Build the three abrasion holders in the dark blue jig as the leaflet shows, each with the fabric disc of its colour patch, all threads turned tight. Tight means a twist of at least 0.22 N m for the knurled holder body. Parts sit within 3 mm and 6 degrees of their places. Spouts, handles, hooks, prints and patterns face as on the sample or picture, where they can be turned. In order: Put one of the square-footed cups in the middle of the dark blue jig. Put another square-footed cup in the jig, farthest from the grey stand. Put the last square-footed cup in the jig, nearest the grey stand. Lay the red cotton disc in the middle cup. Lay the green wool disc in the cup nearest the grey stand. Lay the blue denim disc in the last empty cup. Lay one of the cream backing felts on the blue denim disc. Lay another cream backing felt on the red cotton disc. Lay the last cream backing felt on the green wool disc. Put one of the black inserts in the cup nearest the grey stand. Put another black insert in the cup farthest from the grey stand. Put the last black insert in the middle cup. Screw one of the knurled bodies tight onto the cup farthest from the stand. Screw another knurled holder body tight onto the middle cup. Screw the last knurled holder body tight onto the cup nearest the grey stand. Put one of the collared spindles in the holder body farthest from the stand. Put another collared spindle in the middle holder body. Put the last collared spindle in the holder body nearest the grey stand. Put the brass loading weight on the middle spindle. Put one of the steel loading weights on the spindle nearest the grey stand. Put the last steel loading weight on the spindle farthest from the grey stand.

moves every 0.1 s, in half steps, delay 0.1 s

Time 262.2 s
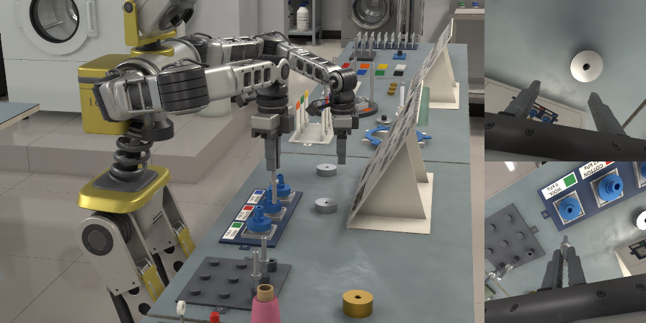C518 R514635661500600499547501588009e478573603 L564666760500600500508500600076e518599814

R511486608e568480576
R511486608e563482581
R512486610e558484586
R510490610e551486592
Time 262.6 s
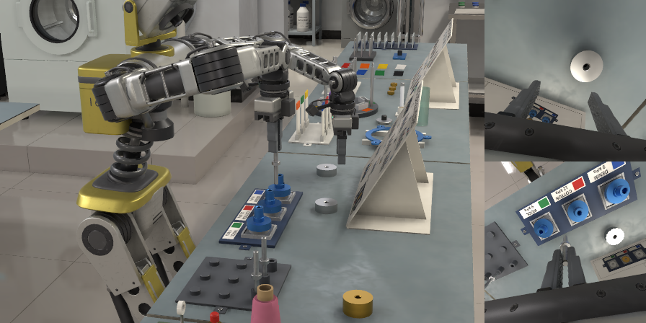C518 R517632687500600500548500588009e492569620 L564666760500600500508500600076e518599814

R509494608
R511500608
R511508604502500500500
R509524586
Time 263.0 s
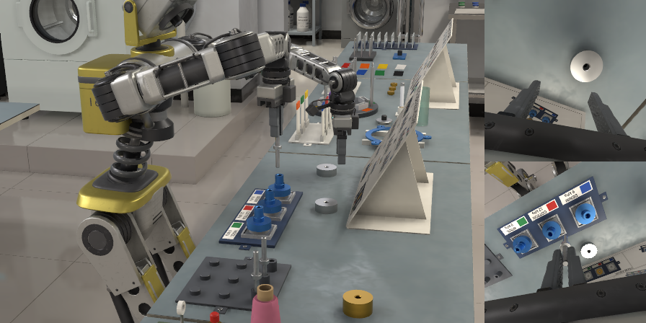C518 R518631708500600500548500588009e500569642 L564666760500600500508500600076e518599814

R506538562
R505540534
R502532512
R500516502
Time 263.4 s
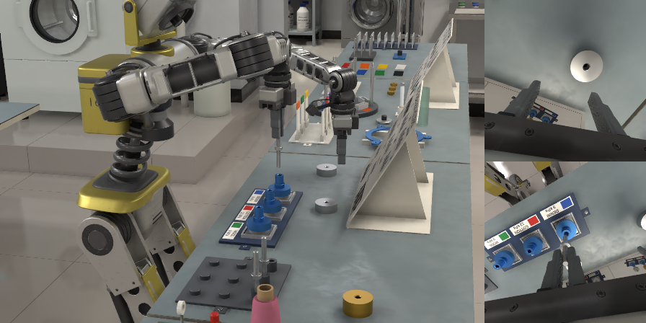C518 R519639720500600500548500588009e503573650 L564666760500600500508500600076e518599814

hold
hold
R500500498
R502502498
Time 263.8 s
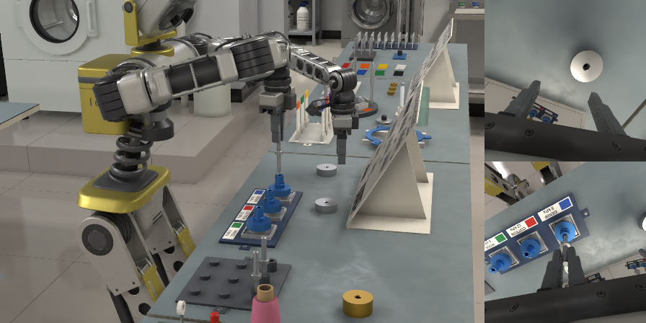C518 R519640720500600500548500588009e503573650 L564666760500600500508500600076e518599814

R502508498
R502514498
R500522498
R500526498
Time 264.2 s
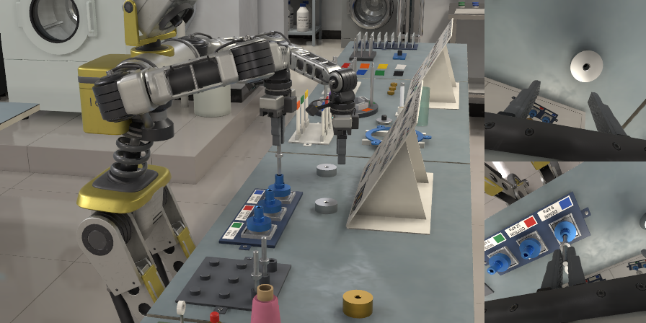C518 R520643719500600501548499588009e503575650 L564666760500600500508500600076e518599814

R500528498
R500526500
R500516500
hold
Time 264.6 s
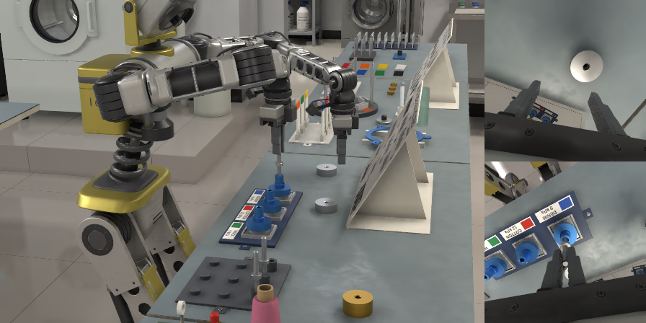C518 R520648719500600501548499588009e504577650 L564666760500600500508500600076e518599814

hold
R500504500500500500521
hold
hold
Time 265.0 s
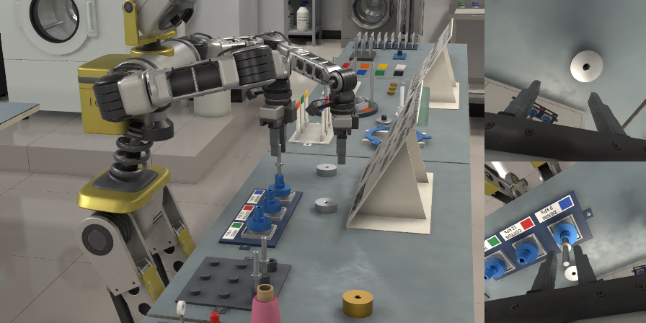C518 R520648719500600500548499588030e504578650 L564666760500600500508500600076e518599814

hold
R500490500
R500474500
R499460494
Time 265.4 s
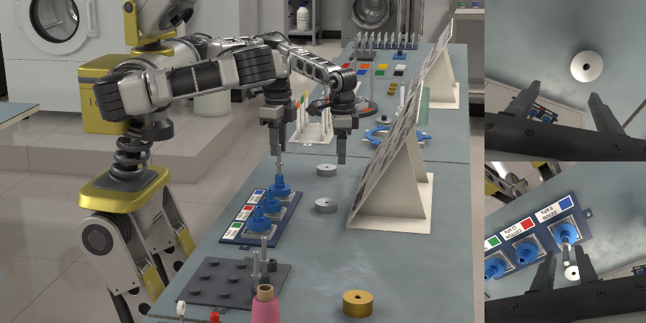C518 R520646719500600501548499588030e504576650 L564666760500600500508500600076e518599814

R499452484
R496460460e486472462
R492474430e479474435
R487490405
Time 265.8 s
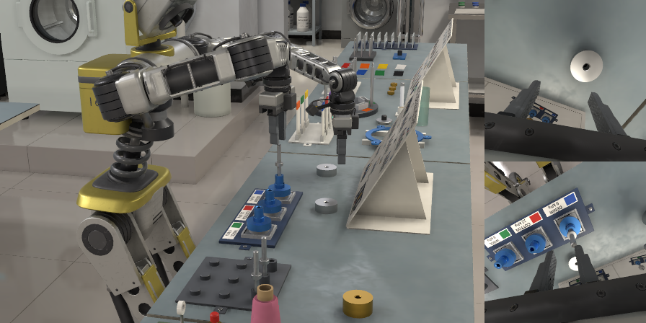C518 R519638711501600501548499588030e501571641 L564666760500600500508500600076e518599814

R487500394
R487504393
R486506391
R486506391
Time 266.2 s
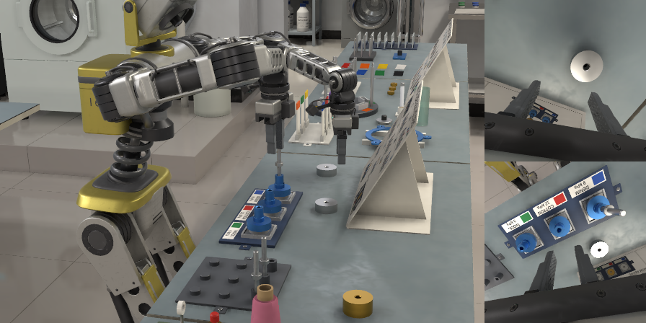C518 R516638688501600501548499588030e492572620 L564666760500600500508500600076e518599814

R486506391
R486504391e432508424
R486504391e424508427
R487504393e422514434
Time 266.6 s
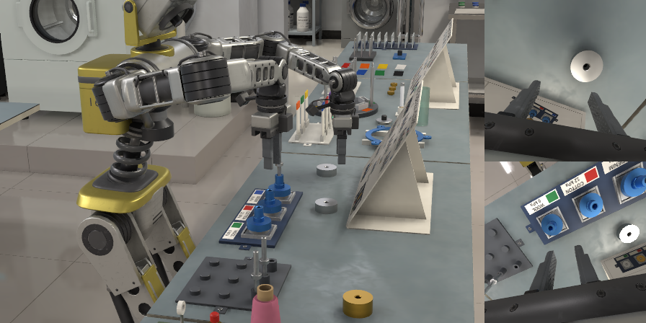C518 R513639664501600501548499588030e477574602 L564666760500600500508500600076e518599814

R487504393e419518441
R488504390e419518451
R488504390
R486504391
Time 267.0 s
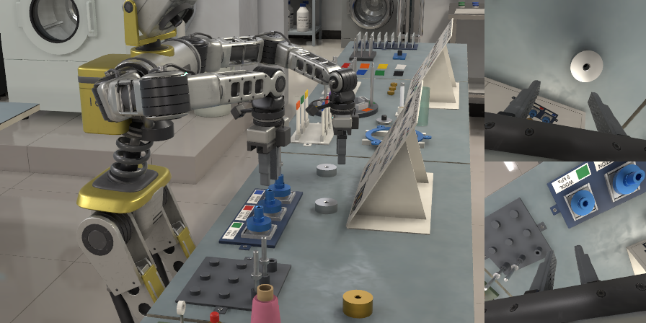C518 R511640641500600501548499588030e459578590 L564666760500600500508500600076e518599814

R487504393
R487506393
R487510393
R488518398
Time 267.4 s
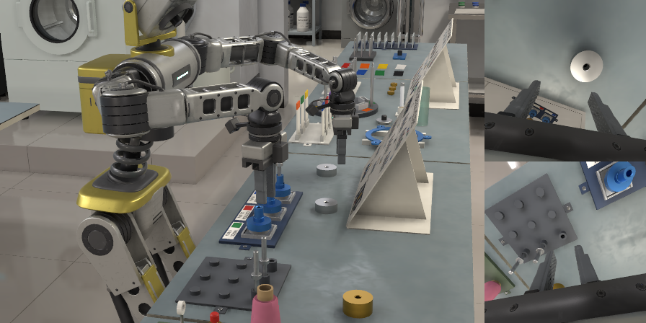C518 R508642617500600501548499588030e443584585 L564666760500600500508500600076e518599814

R491528414
R494532440
R496532470498502500500e492502500
R498524490
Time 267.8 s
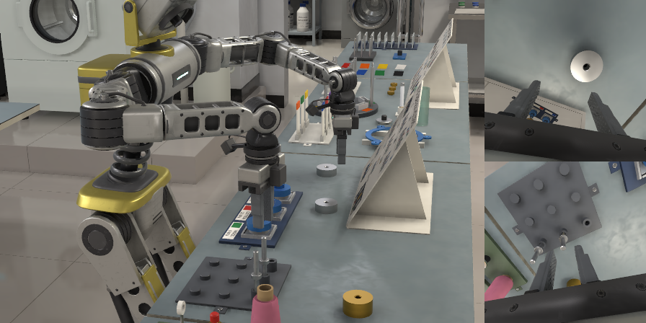C518 R506649604500600500548500588030e437587584 L564666760500600500508500600076e518599814

hold
R500502500
hold
hold
R500510502
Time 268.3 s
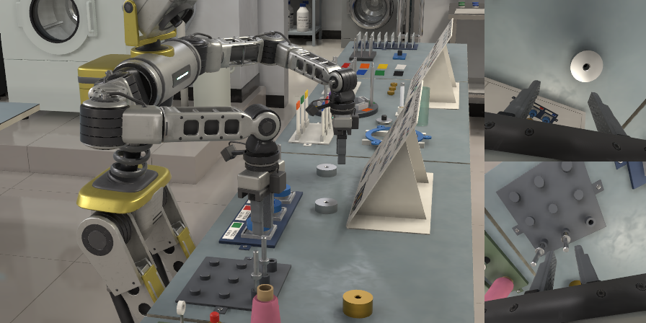C518 R506649603500600500548500588030e437587584 L564666760500600500508500600076e518599814

R500522500
R502534500
R502540498
R500534500
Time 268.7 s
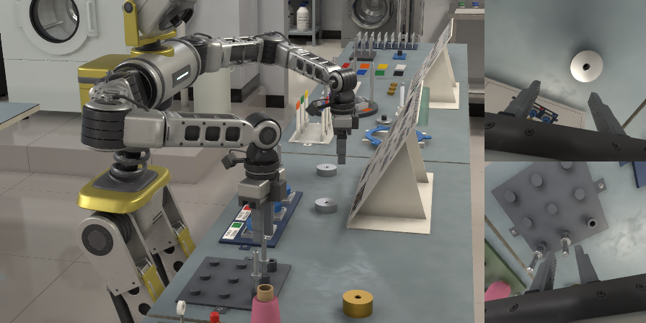C518 R506657603500600500548500588030e438588584 L564666760500600500508500600076e518599814

R500522500
hold
hold
R500500500
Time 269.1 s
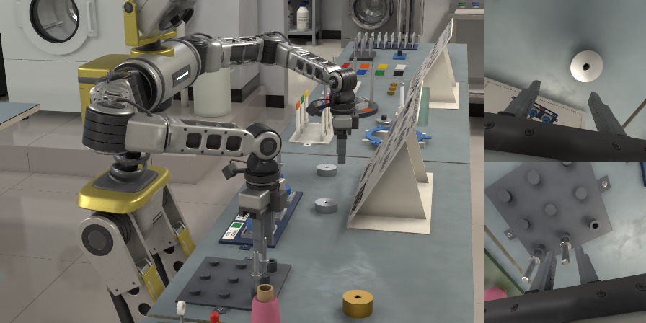C518 R506659603500600500548500588030e438589584 L564666760500600500508500600076e518599814

hold
R500500500500498500477
hold
hold
hold
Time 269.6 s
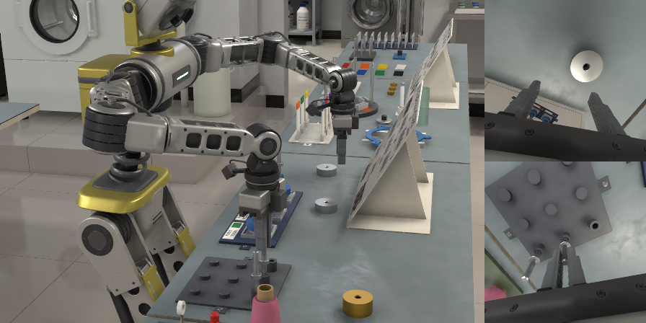C518 R506659603500600500547500588009e438589584 L564666760500600500508500600076e518599814

hold
R500500500500500500497
R500498500500500500504
R500484500
R500466502
R502448508
R502438520
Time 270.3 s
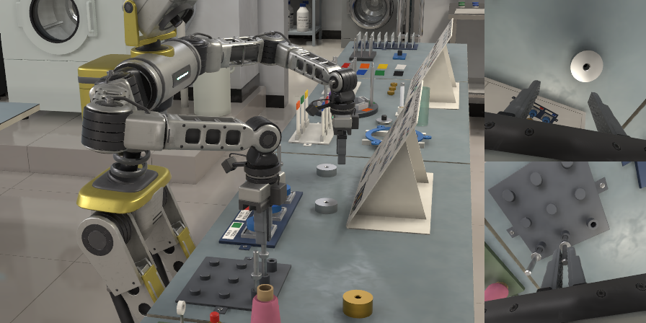C518 R506651605500600500548500588009e438588584 L564666760500600500508500600076e518599814

R504442550
R506454580
R507468598e549470511
R507478605
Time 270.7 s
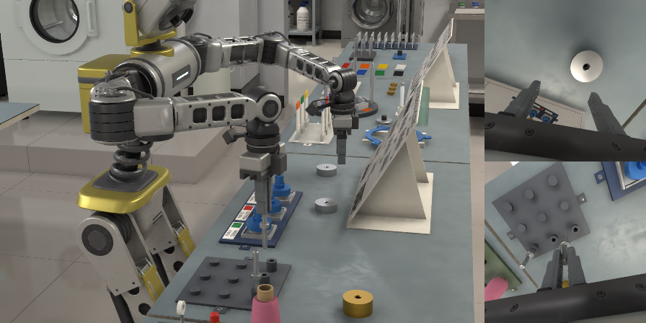C518 R507642619500600500547500588009e444583585 L564666760500600500508500600076e518599814

R507486607
R507490607
R509488606
R507488609e579472539
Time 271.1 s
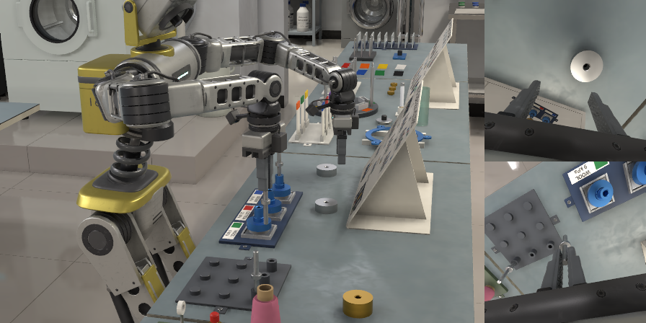C518 R509639642500600500548500588009e459578590 L564666760500600500508500600076e518599814

R507490609e581470549
R507490607
R509488606
R509488606
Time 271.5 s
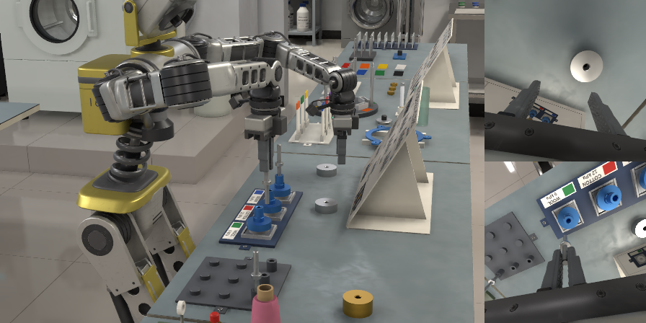C518 R510637665500600500547500588009e477573602 L564666760500600500508500600076e518599814

R507490607
R506492603e563480581
R508502590
R506512570
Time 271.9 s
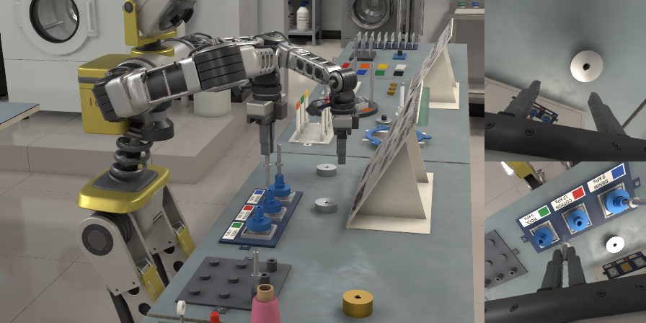C518 R512636687500600500548500588009e491569619 L564666760500600500508500600076e518599814

R502522540
R501524516
R500516502
hold
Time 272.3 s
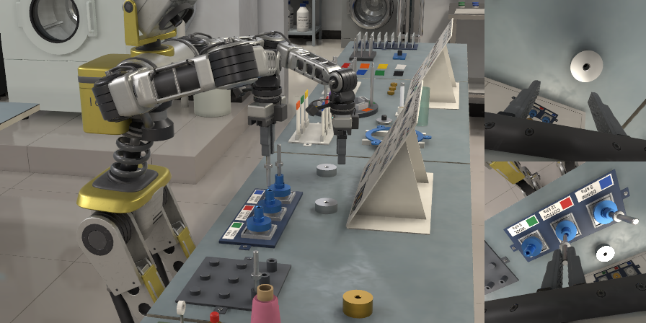C518 R512640692500600500548500588009e494571624 L564666760500600500508500600076e518599814

R500500500
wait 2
R502506500
R504514501
R504520501
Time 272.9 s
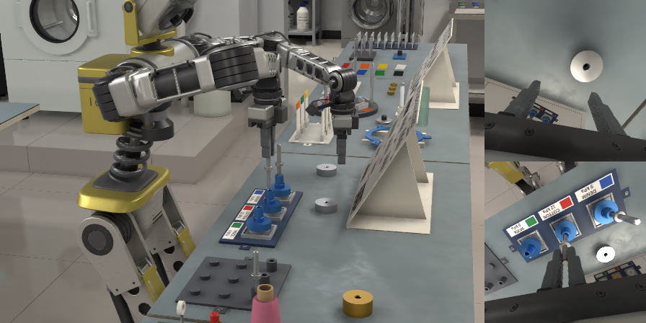C518 R513642693500600500547500588009e495572624 L564666760500600500508500600076e518599814

R502524500
R498528500
R498528500
R500516500
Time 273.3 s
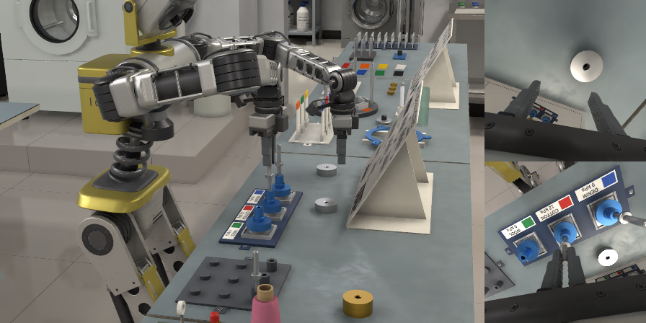C518 R513647693500600500548500588009e496575625 L564666760500600500508500600076e518599814

hold
hold
R500502500500500500521
hold
hold
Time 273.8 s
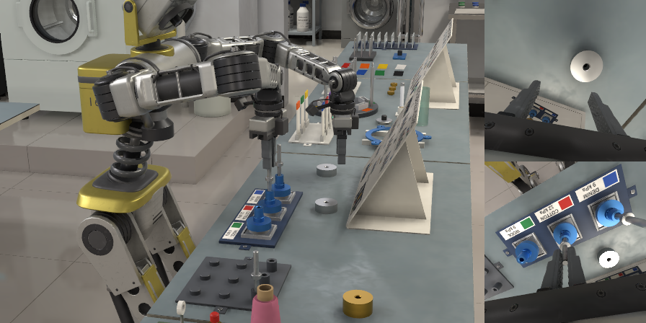C518 R513648693500600500547500588029e496576625 L564666760500600500508500600076e518599814

hold
R500490500
R500474500
R501460494
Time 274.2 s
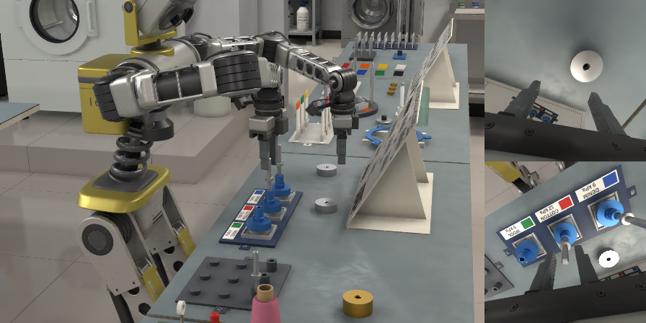C518 R513646693500600500547500588030e496574624 L564666760500600500508500600076e518599814

R499454484
R494460460e471476465
R492476428e453484438
R489490404
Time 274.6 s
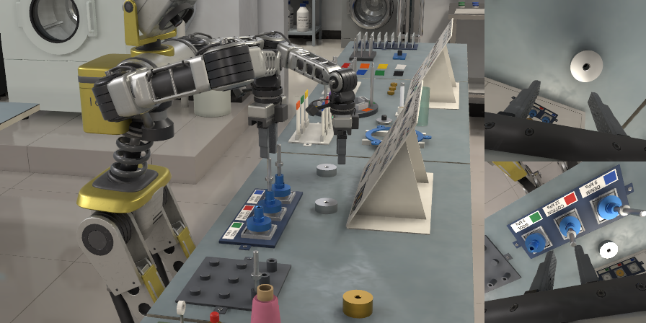C518 R512638684500600500547500588030e489570616 L564666760500600500508500600076e518599814

R489500394
R488506390
R488506390
R488506390
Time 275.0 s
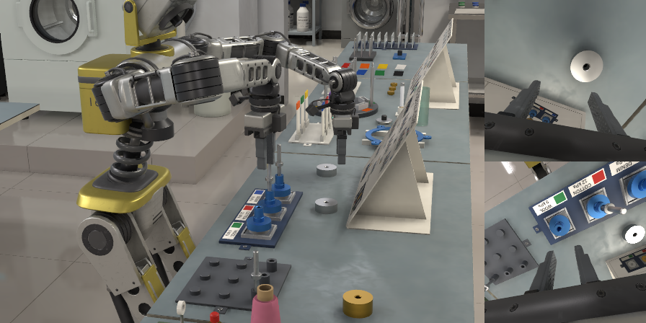C518 R509638658500600501547499588030e473574599 L564666760500600500508500600076e518599814

R488506390e414520446
R488506390e411520452
R488504390e415518464
R488504390
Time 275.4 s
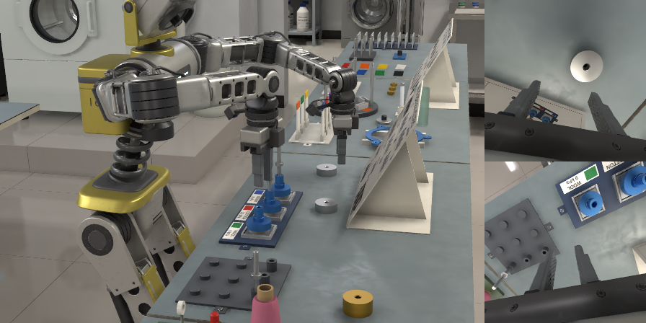C518 R507639637500600501547499588030e454579588 L564666760500600500508500600076e518599814

R488504390
R488506390
R489506392
R489506392
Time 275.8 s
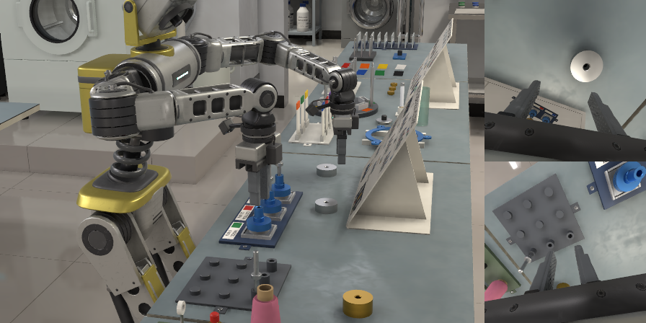C518 R505641613500600501548499588030e439585584 L564666760500600500508500600076e518599814

R489508392
R490516398
R491528412
R494534440
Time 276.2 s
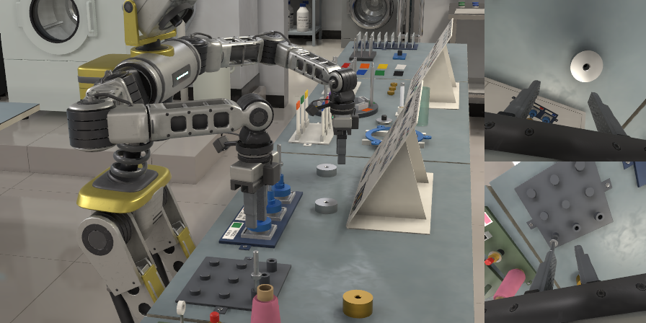C518 R502644592500600501547500588030e431588583 L564666760500600500508500600076e518599814

R498534470
R500524490
hold
R500502500500502500500
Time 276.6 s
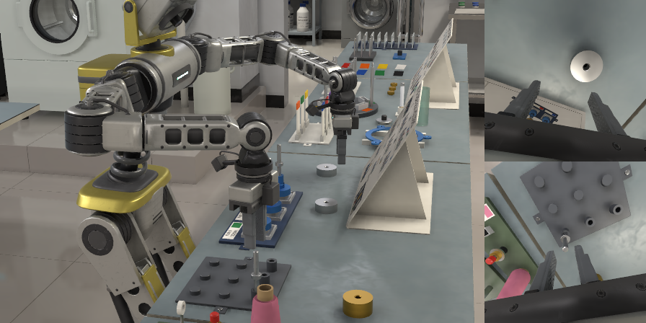C518 R502649588500600500548500588030e430590583 L564666760500600500508500600076e518599814

hold
hold
R500510500
R500522500
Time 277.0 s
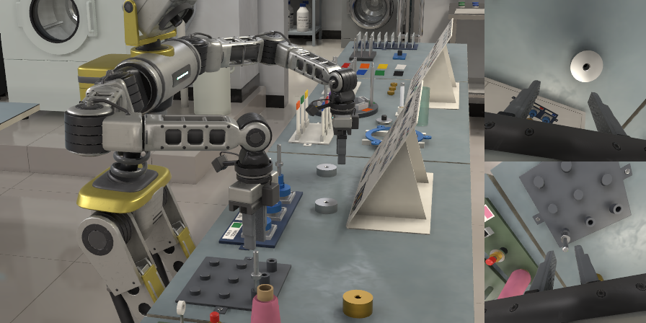C518 R502650588500600500548500588030e430590583 L564666760500600500508500600076e518599814

R500534500e504498501
R500540500
R500532500
R500522500
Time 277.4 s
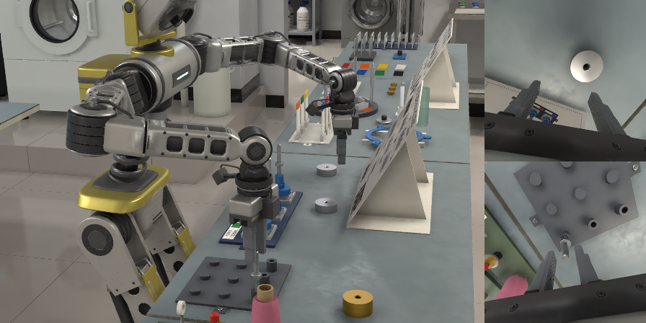C518 R502657588500600500548500588030e431590583 L564666760500600500508500600076e518599814

R500510500
hold
R500500500
hold
R500500500500500500477
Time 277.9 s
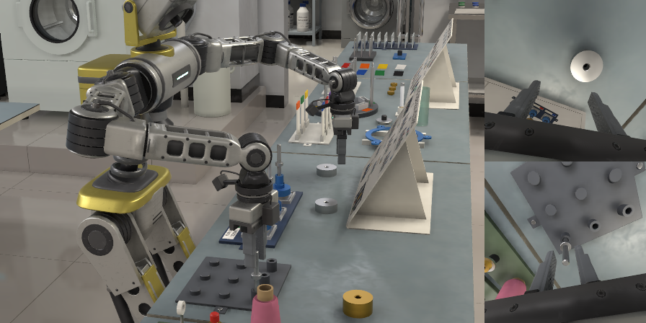C518 R502659588500600500548500588030e431590583 L564666760500600500508500600076e518599814

R500500500
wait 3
R500500500500500500497
R500498500500500500504
R500484500
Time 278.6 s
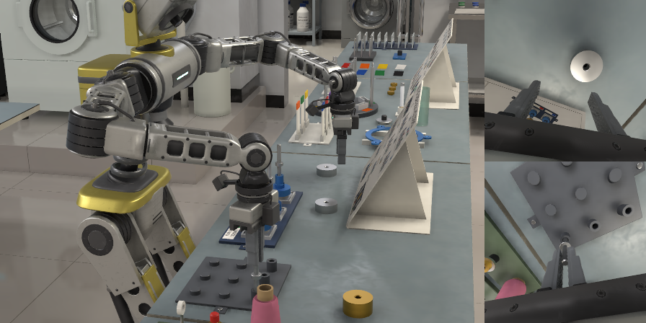C518 R502659588500600500548500588009e431590583 L564666760500600500508500600076e518599814

R500466502
R500448510
R500438522
R502442551
